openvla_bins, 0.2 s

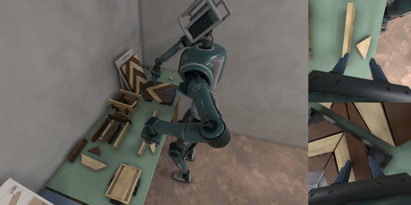R -9 -194 1477, -25 88 41, -45 -48 76, 47. L -17 239 889, -5 64 77, 92 33 -22, 56. Base. Camera 837, -2 -77 -64

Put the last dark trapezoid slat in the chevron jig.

128 130 130 128 128 128 90 134 136 152 128 128 128 130 128 128 128
